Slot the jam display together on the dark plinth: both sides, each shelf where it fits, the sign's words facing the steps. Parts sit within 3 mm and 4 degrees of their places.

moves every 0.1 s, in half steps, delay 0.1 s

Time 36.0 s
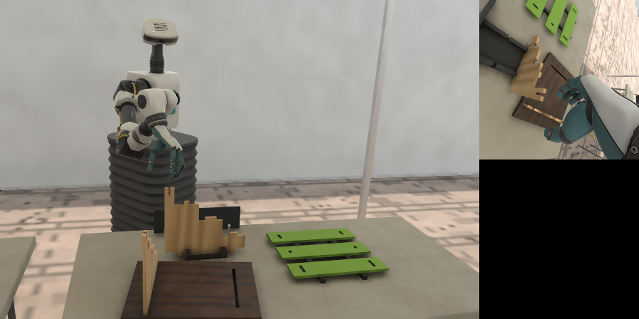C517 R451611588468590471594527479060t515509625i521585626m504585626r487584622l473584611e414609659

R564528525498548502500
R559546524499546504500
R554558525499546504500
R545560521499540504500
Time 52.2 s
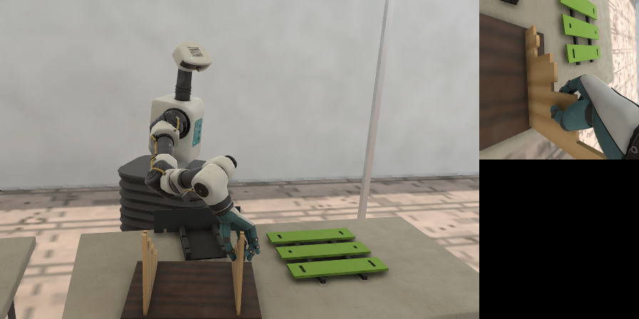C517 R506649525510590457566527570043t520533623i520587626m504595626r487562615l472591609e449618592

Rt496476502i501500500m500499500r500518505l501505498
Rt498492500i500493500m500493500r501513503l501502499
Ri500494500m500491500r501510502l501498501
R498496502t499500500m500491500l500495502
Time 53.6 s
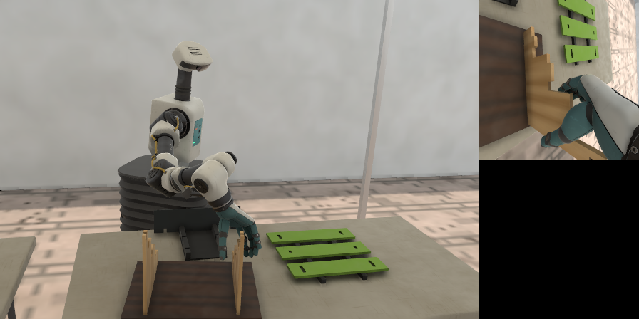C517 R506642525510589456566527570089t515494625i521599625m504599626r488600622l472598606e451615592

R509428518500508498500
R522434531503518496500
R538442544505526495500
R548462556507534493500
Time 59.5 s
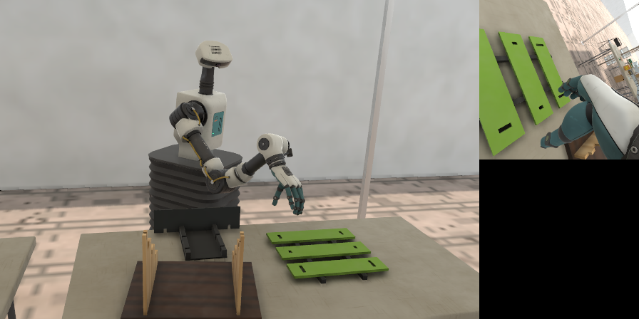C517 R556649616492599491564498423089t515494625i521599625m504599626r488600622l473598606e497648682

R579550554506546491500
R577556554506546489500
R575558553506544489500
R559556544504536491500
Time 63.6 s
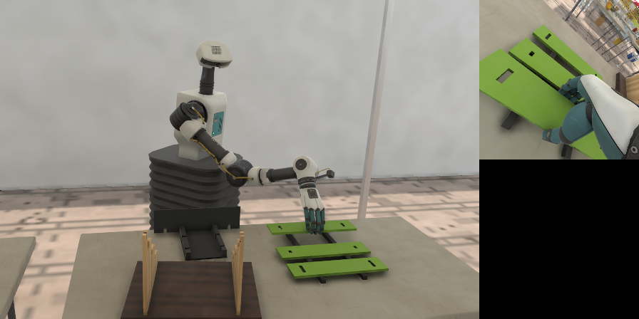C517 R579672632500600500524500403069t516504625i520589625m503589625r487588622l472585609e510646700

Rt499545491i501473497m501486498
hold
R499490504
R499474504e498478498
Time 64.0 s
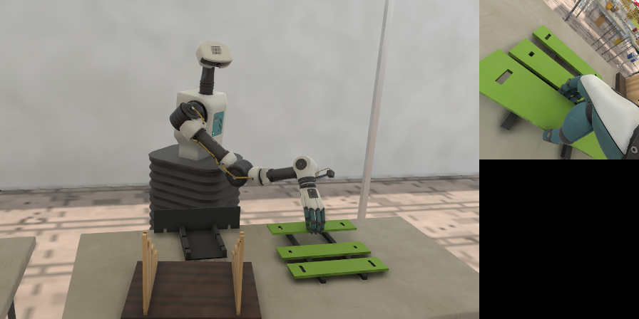C517 R579671632500600500524500403069t515504625i521589625m504589625r487589622l472585609e510646700

R499456504e498456498
R500440502e498442498
R497446504e498446498
R498454502e496450497
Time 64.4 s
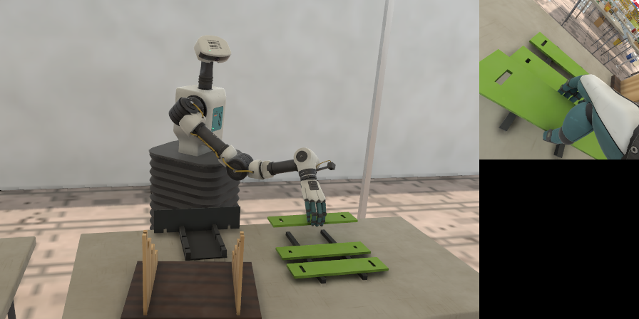C517 R579660632500600500524500403069t515504625i521589625m504589625r487589622l472585609e510636700

R500458502e496450499
R500460502e496450499
R499462504e496452499
R497466504e494452499
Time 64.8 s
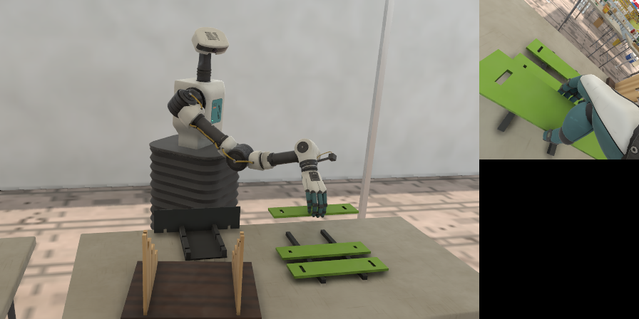C517 R579653632500600500524500403069t515504625i521589625m504589625r487589622l472585609e509626700

R498478502e494460499
hold
hold
hold
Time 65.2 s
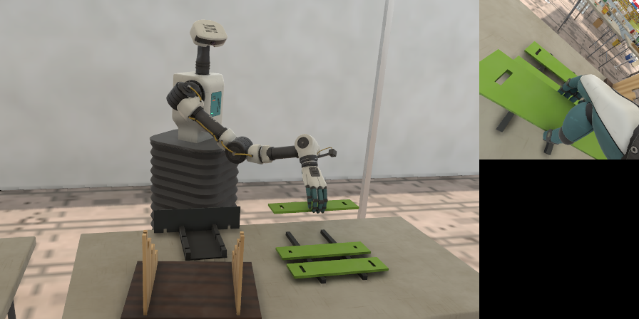C517 R578652632500600500524500403069t515504625i521589625m504589625r487589622l472585609e508621701

hold
hold
R488494498
R476496489
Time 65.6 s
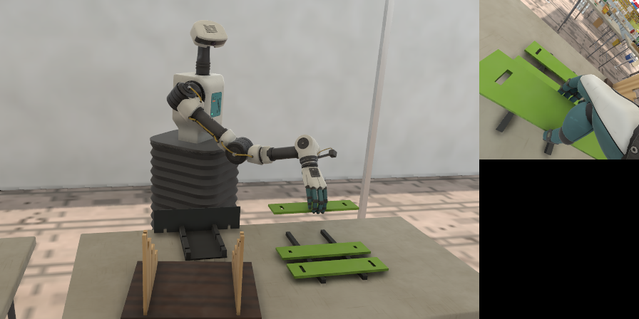C517 R578652632500600500524500403069t515504625i521589625m504589625r487589622l472585609e508622700

R456496475
R442496464500502500500
R422498450500504500500
R409500444500504500500
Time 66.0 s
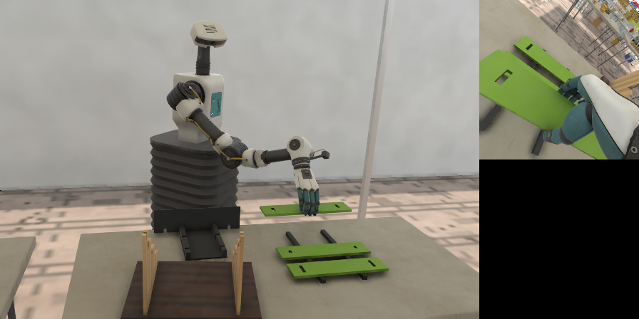C517 R564652622500600500522500402069t515504625i521589625m504589625r487589622l472585609e501628696

R404500440500504500500
R404498440500504500500
R409498444500504500500
R409498444500504500500
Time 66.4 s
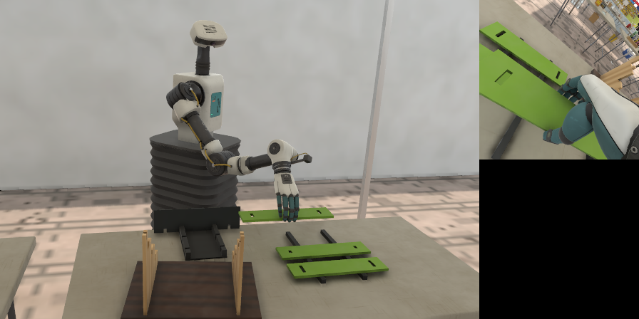C517 R545653610501600501519501402069t515504625i521589625m504589625r487589622l472585609e487634686

R411500444500504500500
R406498441498506500500
R404500440
R404498440500504500500t502545491i499473497r501493499
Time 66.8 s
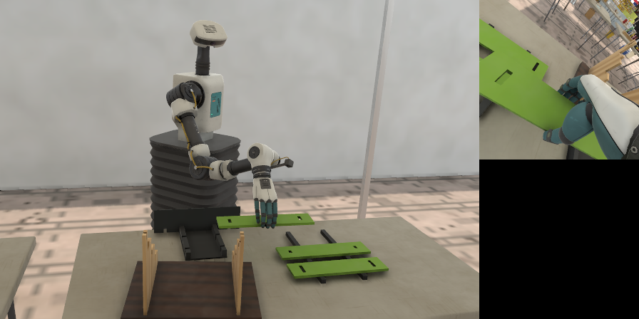C517 R528654599501600500517500401069t515504625i521589625m504589625r487589622l472585609e470635676

R409498444500504500500
R411498444500506500500
R409500444
R408498441500504500500
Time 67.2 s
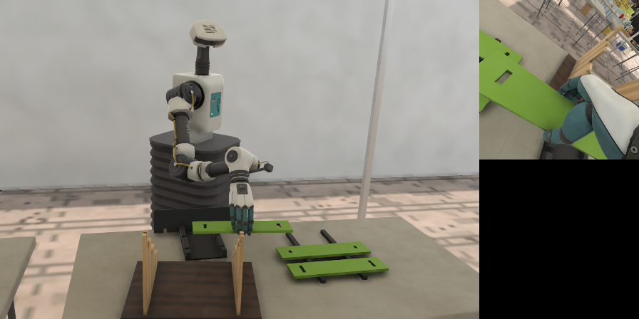C517 R507655585501600501514501401069t515504625i521589625m504589625r488589621l472585609e453631667

R406498441498504500500r501492500
R411498444498504500500
R411500446500504500500
R411500444500504500500
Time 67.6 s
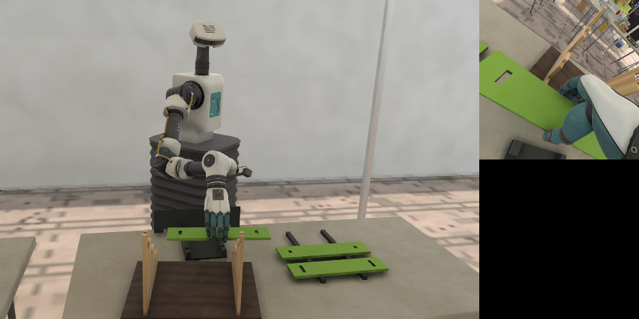C517 R491656574501600501511500401069t515504625i521589625m504589625r488589622l472585609e437623660

R426506449498504500500
R443510458498504500500
R467514471
R485512481
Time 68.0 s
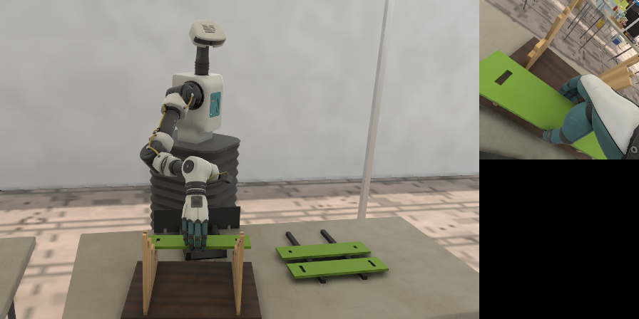C517 R478659563502600500509500400069t515504625i521589625m504589625r488589622l472585609e432619657

R498510491
R501504496
R500500500
hold
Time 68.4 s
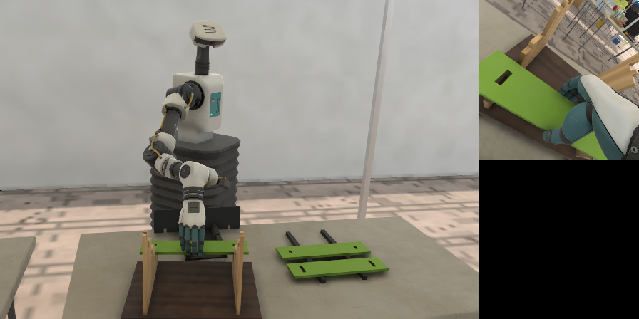C517 R478661562502600500509500400069t515504625i521589625m504589625r488589622l472585609e435619657

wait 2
R499496504
R499498504
R500502502
R500504500
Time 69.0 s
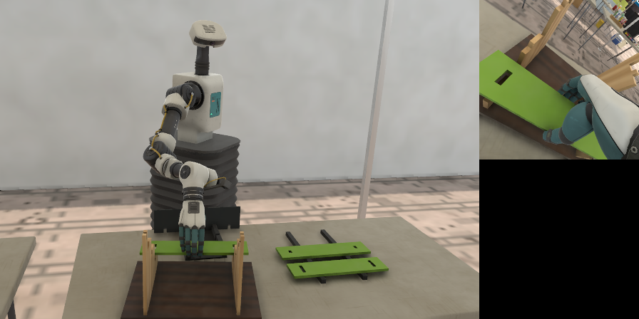C517 R478662562502600500509500400069t515504625i521589625m504589625r488589622l472585609e435620657

R500504500
R500504502
R499504504
R499504504
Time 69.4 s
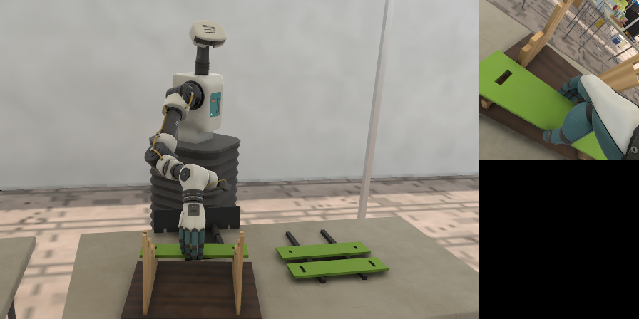C517 R478664562502600500509500400069t515504625i521589625m504589625r488589622l472585609e436620658

R499506504
R500506502
R499506504
R500506502502500502500
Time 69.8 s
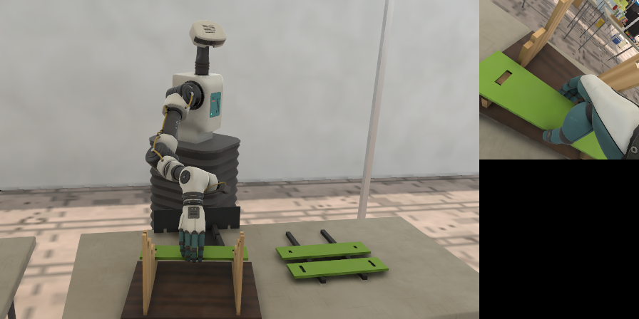C517 R478666562502600500509500400069t515504625i521589625m504589625r488589622l472585609e437621658

R500506502
hold
R499504504
hold
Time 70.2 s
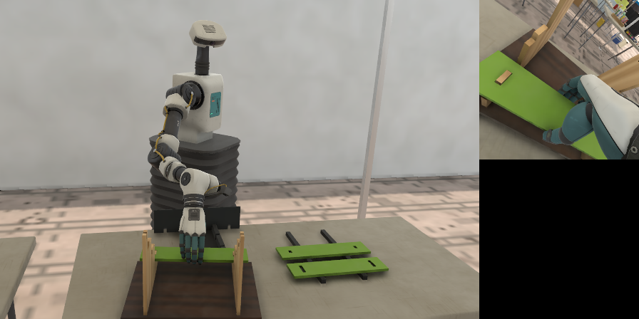C517 R478667561501600500509500400069t515504625i521588625m504589625r488588622l472585609e439621658

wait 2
R499508504
R499510504502502498500
R497510504
R499510504502500498500
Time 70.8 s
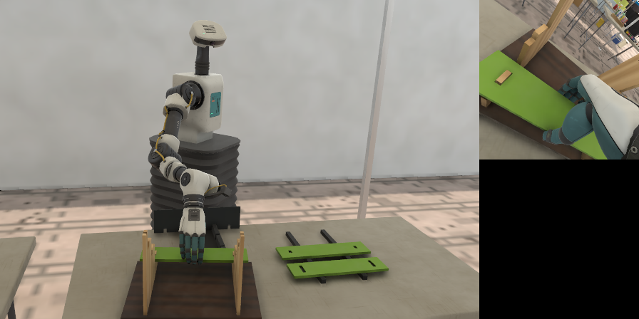C517 R478667561501600501508501400069t515504625i521588625m504588625r488588622l472585609e439621658

hold
hold
R500496502500500500500
hold
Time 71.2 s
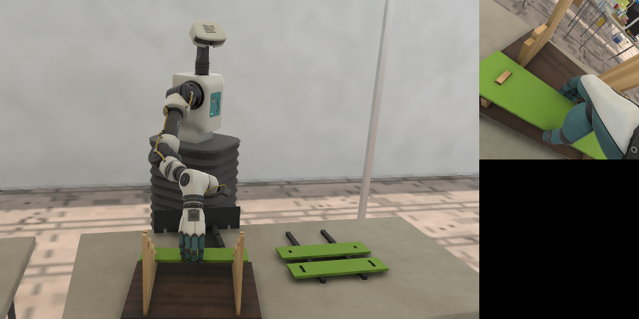C517 R478667561502600501509500400069t515504625i521588625m504588625r488588621l472585609e439621658

hold
hold
R500498502
R499494504
hold
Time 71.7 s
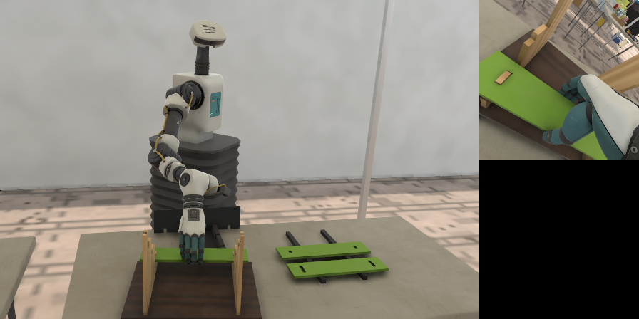C517 R478667561502600501509501400069t515503625i521588625m504588625r488588622l472585609e438621658

hold
hold
R500496502t501536495i499481498m501490499r499495500
Rt500512500i500493500m500497500r500498500
Rt500499500i500501500m500501500r500501500l500501500
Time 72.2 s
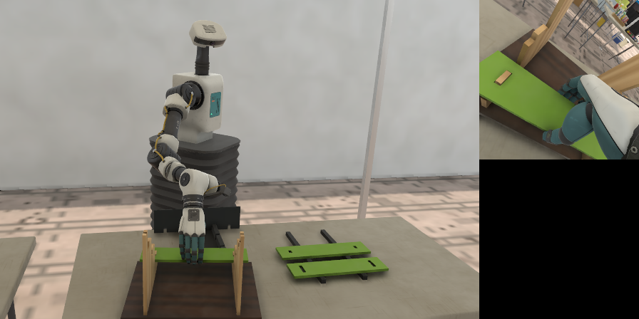C517 R478667561502600501509501400070t515502625i520588625m504588625r488588622l472585609e438621658

Rt500497500i500503500m500503500r501503500l500503500
Rt500496500i500505500m500505500r500506500l500506500
Rt500490499i500513500m500513500r500512500l500512496
Ri500511500m500510500
